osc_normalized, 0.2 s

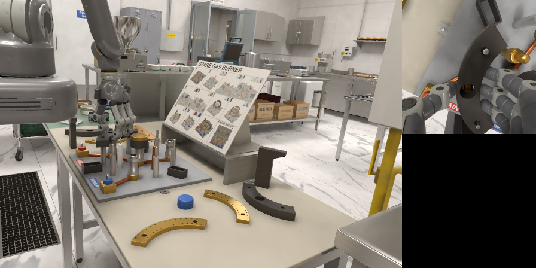R 325 297 104, 4 -6 -100, 55 -83 7, 33, tips 0 -31 175, 30 31 178, 0 26 177, -30 31 178. Base. Camera 66 -740 405, 49 83 -27, 87 -49 8

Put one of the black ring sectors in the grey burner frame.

[0.000, 0.005, 0.004, 0.000, 0.000, 0.000, 0.52, 0.000, -0.025, 0.001, 0.000, 0.027, 0.000, 0.000, 0.027, 0.000, 0.000, 0.027, 0.000, 0.000, 0.000, 0.000]
